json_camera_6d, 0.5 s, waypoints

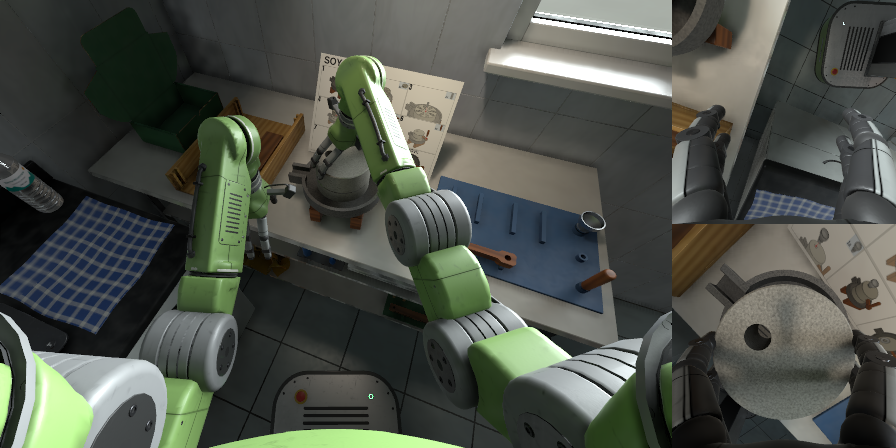R 18 -172 777, -11 37 92, 84 -46 29, 126, tips 20 -77 144, 18 77 144, -18 79 143, -18 -79 143. L -169 3 684, 0 53 85, 2 85 -53, 126, tips 18 74 147, 18 -74 147, -18 -74 147, -18 74 147. Base. Camera 741, 0 -53 -85
{"right": {"position": [0.018, -0.172, 0.777], "rotation": [-0.527, -0.808, 0.263, 0.843, -0.456, 0.286], "gripper": 0.126, "thumb": [0.020, -0.077, 0.144], "index": [0.018, 0.077, 0.144], "middle": [-0.018, 0.079, 0.143], "ring": [-0.018, -0.079, 0.143]}, "left": {"position": [-0.169, 0.003, 0.684], "rotation": [1.000, -0.017, 0.010, 0.020, 0.848, -0.529], "gripper": 0.126, "thumb": [0.018, 0.074, 0.147], "index": [0.018, -0.074, 0.147], "middle": [-0.018, -0.074, 0.147], "ring": [-0.018, 0.074, 0.147]}, "base": [0.000, 0.000, 0.000]}

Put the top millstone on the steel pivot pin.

{"right": {"position": [0.018, -0.169, 0.778], "rotation": [-0.527, -0.808, 0.264, 0.843, -0.457, 0.283], "gripper": 0.126, "thumb": [0.021, -0.080, 0.143], "index": [0.018, 0.081, 0.142], "middle": [-0.018, 0.082, 0.141], "ring": [-0.018, -0.082, 0.141]}, "left": {"position": [-0.169, 0.004, 0.682], "rotation": [1.000, -0.017, 0.009, 0.020, 0.849, -0.528], "gripper": 0.126, "thumb": [0.018, 0.074, 0.147], "index": [0.018, -0.074, 0.147], "middle": [-0.018, -0.074, 0.147], "ring": [-0.018, 0.074, 0.147]}, "base": [0.000, 0.000, 0.000]}
